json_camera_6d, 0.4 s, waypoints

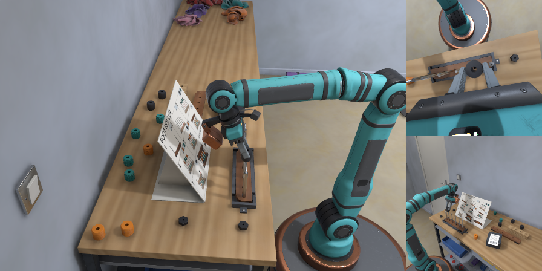R 143 51 1271, 40 76 50, -8 58 -81, 38. Base. Camera 1824, 0 -81 -58
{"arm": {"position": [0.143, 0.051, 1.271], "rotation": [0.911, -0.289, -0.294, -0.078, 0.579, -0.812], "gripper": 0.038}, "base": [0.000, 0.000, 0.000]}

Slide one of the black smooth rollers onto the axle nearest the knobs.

{"arm": {"position": [0.143, 0.117, 1.319], "rotation": [0.911, -0.289, -0.294, -0.079, 0.579, -0.812], "gripper": 0.029}, "base": [0.000, 0.000, 0.000]}
